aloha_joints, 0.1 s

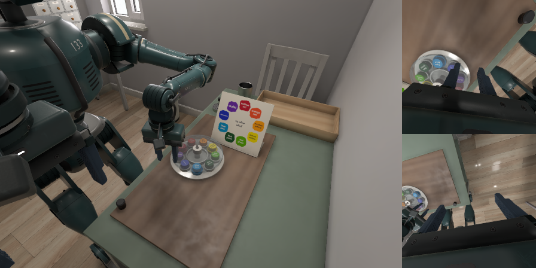R joints 116 47 -91 98 -69 105 -126, 438 -220 338, 0 0 -100, 0 -100 0, 110. L joints 71 32 -80 120 76 -98 16, 350 81 107, 0 0 -100, -94 -34 0, 39. Torso joints 369. Base. Camera 653 -244 566, -38 67 -64, 87 49 0
[1.239, 0.556, -1.389, 2.100, 1.326, -1.717, 0.276, 0.36, 2.023, 0.820, -1.588, 1.716, -1.212, 1.832, -2.201, 1.00, 0.369, 0.000, 0.000, 0.000]

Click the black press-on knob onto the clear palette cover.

[1.224, 0.393, -1.420, 2.056, 1.292, -1.731, 0.390, 0.36, 2.023, 0.821, -1.588, 1.717, -1.212, 1.831, -2.201, 1.00, 0.369, 0.000, 0.000, 0.000]
